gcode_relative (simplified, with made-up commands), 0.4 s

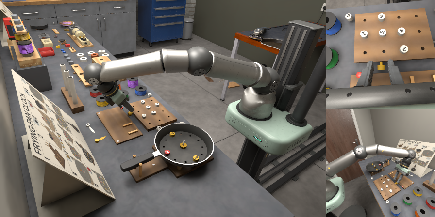R 576 -243 47, -57 -1 -82, -2 100 0, 29. Camera 915 482 600, -48 -67 -57, -84 54 6

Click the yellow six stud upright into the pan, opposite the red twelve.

G91 G1 X0.0 Y-0.8 Z-4.1 A0.1 B-0.1 C-0.4 S29.4
